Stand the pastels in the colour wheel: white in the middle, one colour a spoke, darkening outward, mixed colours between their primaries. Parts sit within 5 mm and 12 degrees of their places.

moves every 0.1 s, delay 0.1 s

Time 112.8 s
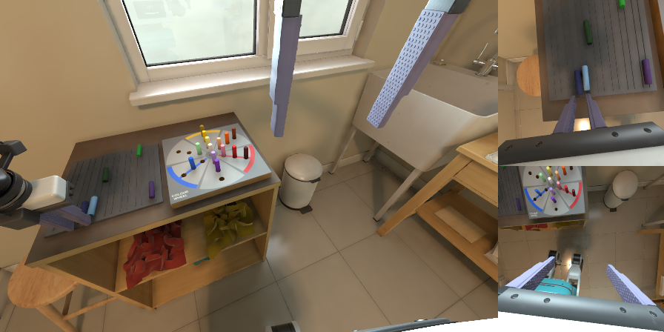C545 R523538303500600500599500515128e592485276 L390612306490597521591500541024e361539226

L498501505
L496500510
L494500512
L495500510503500501500
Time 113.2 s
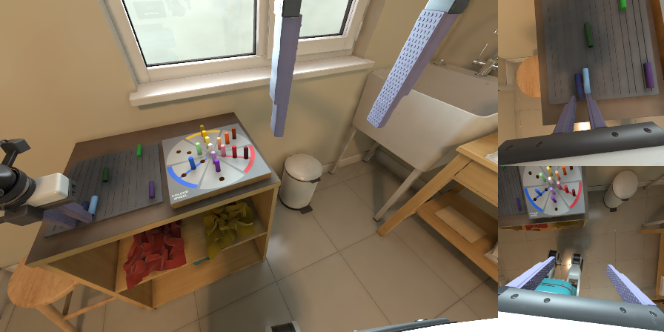C545 R523538303500600500599500515128e592485277 L389612309490597522591500541024e361539228

L497500507507500503500
L497499503516499508500
L498497501525499511500
L499496502527500512500
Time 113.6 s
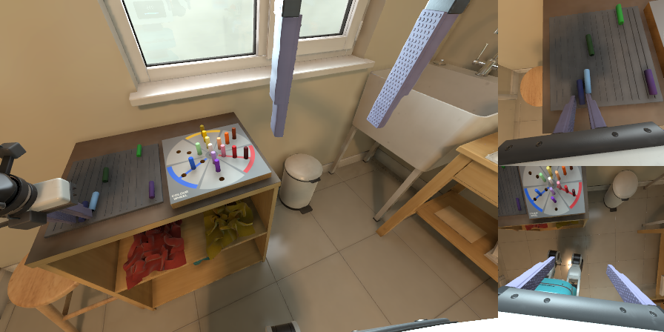C545 R523538303500600500599500515128e592485276 L387612312482591538591501542024e361540224

L499496504524501511500
L500497505516501507500
L500498503509500504486
hold
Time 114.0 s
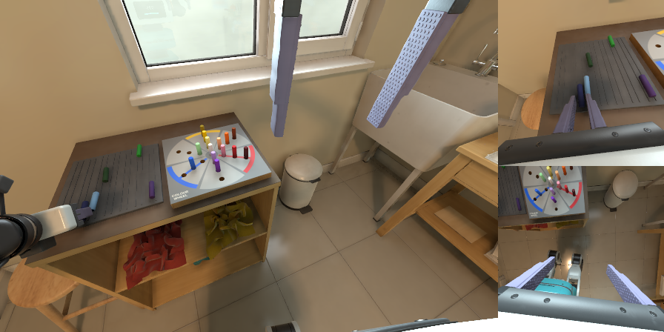C545 R523538303500600500599500515128e592485277 L387610313471571564591500542024e360542214

hold
hold
L500499501500500499500
L503494502499498497500
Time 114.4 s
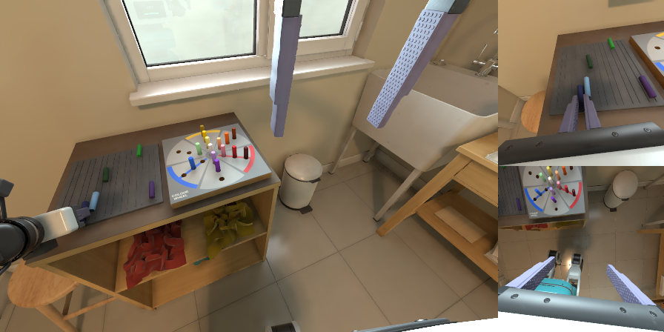C545 R523538303500600500599500515128e592485277 L387610313470571564591500542014e360542214

L507488505498494492496
L517479513496486483500
L527473519493478474500
L537471522491473467500e506485547
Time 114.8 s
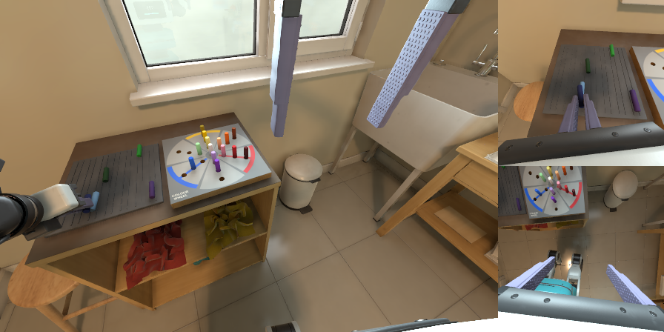C545 R523538303500600500599500515128e592485277 L393603317476579557581485556013e361541220

L543473525491471463500e508484544
L546481526491470461500e510491539
L547491525491469460500e510497531
L547500525491469460500
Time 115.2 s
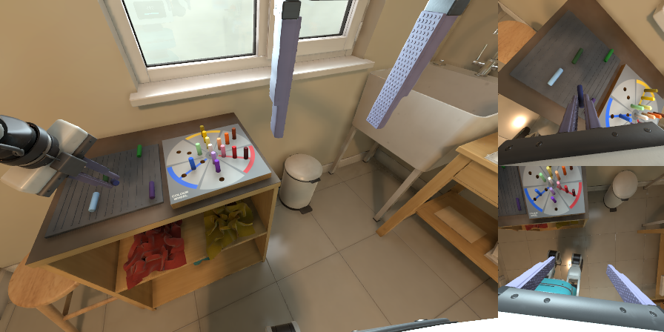C545 R523538303500600500599500515128e592485277 L411594328503592539532462587013e364536240

L547504526491469461500
L548506525491469461500
L546508524492470462500
L540508521493473467500
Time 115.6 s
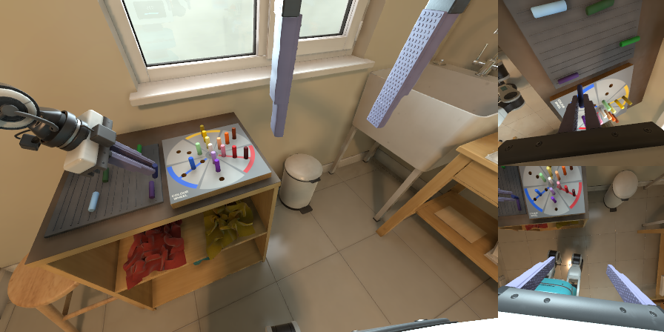C545 R523538303500600500599500515128e592485276 L432595340540584536467477592013e368539250

L532507516495478473500
L519505509497487484500
L508504503499495493500
L502502501500498497500
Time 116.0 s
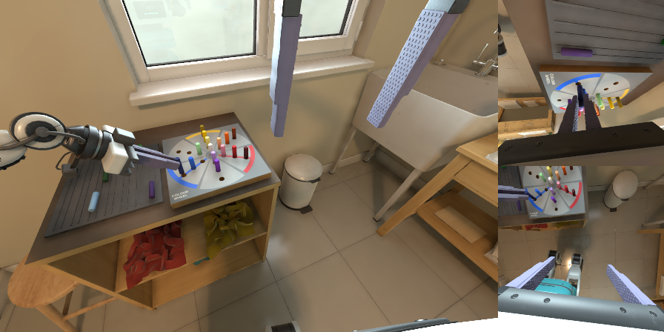C545 R523538303500600500599500515128e592485277 L444597346556571543439500579013e369546252

L500501500
hold
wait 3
L500501499
hold
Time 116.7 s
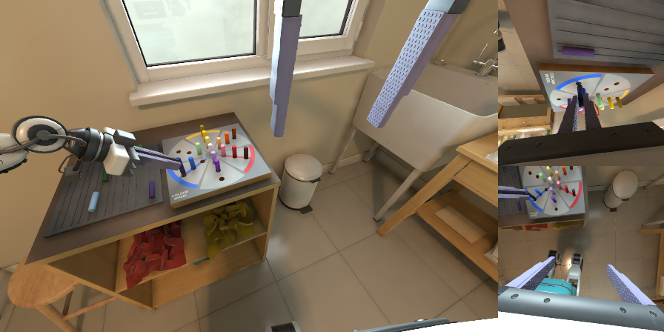C545 R523538303500600500599500515128e592485277 L444598346556570544439500579013e369546251

hold
hold
L500502499
L501505499
L501509499
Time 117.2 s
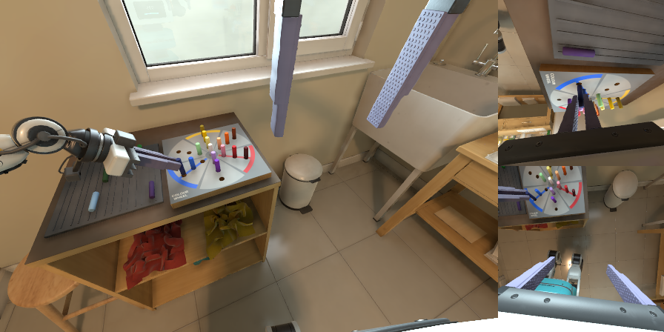C545 R523538303500600500599500515128e592485277 L444598346556570544439500579013e369547251

L500512499
L500511500e500500500
L500508500500500500511
hold
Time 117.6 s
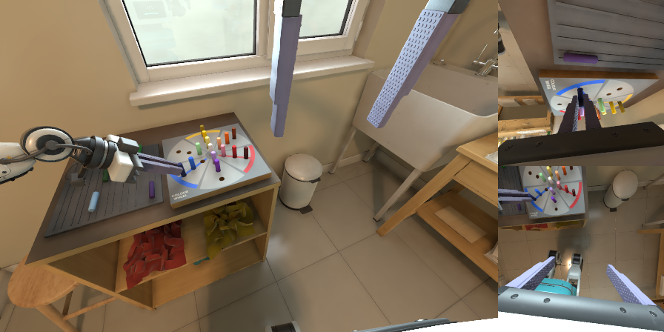C545 R523538303500600500599500515128e592485277 L445603345556570544439500579013e369548251

L500501500
hold
hold
hold
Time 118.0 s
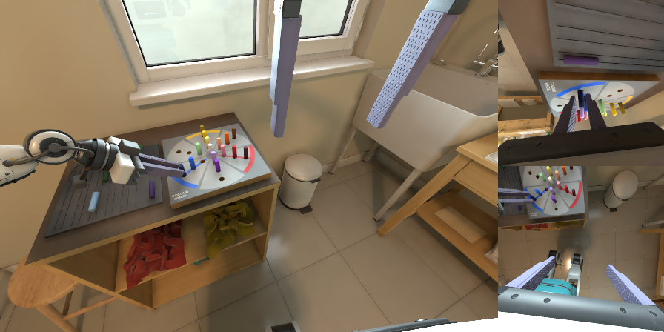C545 R523538303500600500599500515128e592485277 L445604345556570544439500579024e369548251

L499499500500500501500
L494495497501503504500
L487490493502507508500
L473484487505514517500
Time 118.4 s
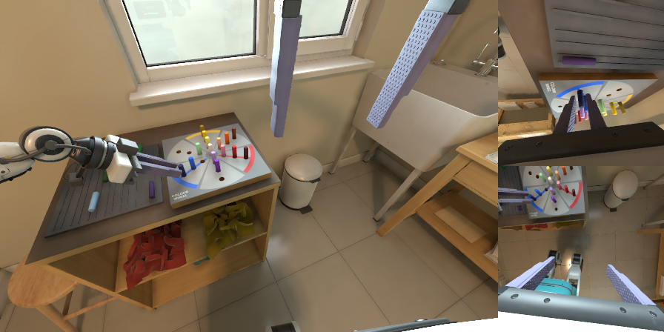C545 R523538303500600500599500515128e592485276 L443602344554572543441496581024e369547251

L462481482507522526500
L456484480509528533500
L454489481510531538500
L455494482510532540500
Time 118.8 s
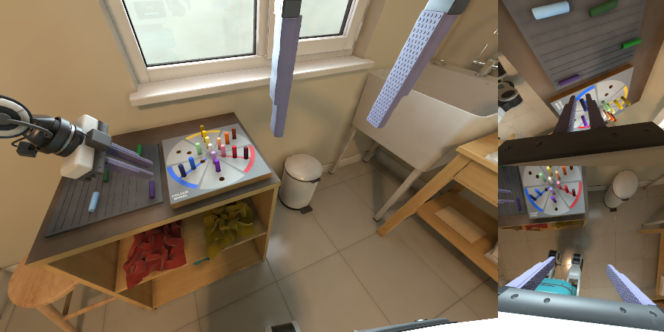C545 R523538303500600500599500515128e592485277 L426595337535586537480469593024e366541247

L456497483510532540500
L458500483510533540500
L459504483510533540500e492497475
L460509483510532539500
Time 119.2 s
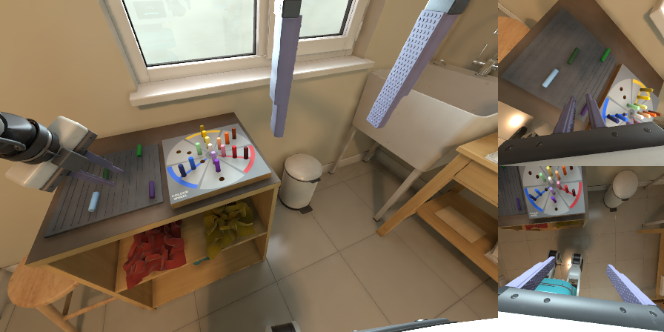C545 R523538303500600500599500515128e592485277 L407594329499590543548463579024e364537240

L463514483510530538500
L469517486509526533500
L477516489507521526500
L486512493504513516500
